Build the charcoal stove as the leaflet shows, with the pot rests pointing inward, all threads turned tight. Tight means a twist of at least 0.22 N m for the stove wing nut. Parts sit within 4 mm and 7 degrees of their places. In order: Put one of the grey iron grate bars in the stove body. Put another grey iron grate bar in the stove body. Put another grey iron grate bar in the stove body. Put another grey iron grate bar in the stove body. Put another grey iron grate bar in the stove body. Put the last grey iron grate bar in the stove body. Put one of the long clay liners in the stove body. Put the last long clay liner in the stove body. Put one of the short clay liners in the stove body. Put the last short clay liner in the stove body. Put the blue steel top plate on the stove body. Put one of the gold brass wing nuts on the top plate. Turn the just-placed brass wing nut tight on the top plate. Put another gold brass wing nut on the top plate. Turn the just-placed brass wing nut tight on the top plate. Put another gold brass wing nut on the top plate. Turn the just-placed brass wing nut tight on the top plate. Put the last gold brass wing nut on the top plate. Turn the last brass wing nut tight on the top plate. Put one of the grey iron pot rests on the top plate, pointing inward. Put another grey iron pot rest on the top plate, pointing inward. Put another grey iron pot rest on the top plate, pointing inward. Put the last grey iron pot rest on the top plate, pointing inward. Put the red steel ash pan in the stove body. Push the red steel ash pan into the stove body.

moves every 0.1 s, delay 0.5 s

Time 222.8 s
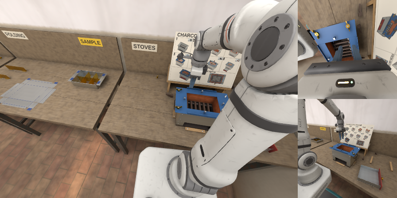C551 R555607367506600497530501595030e542512286

R467511542500481498500
R471510544501476498500
R474511547501471497500
R480510550502467497500
R484510553502463496500
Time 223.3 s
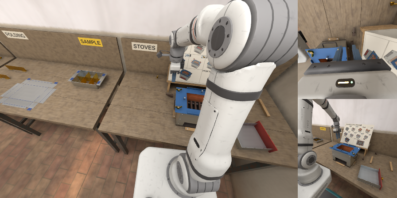C551 R534613385508600498512501599030e536518304

R489512554503460496500
R492517553503460497500
R495525548504465498500
R498533543504470498500
R500540536503477498500
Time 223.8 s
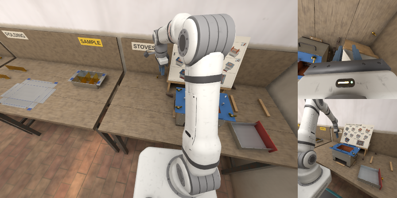C551 R521618410513599505464500593030e529530323

R502545530502484499500
R504547522502490500500
R504545516502494500500
R503533510
R502521505
